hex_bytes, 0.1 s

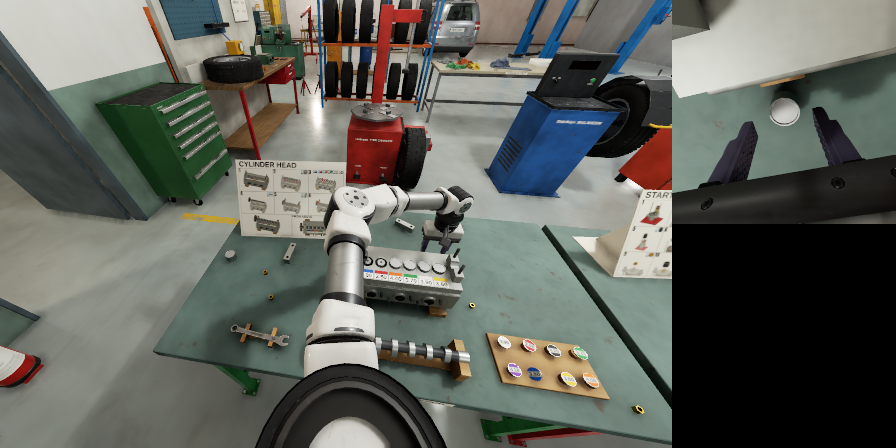R 342 615 504, 0 100 0, -99 0 14, 57. Base. Camera 1477, 0 69 72, 100 0 0

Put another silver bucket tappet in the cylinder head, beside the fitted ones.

7FF8008418008008008D0800800800
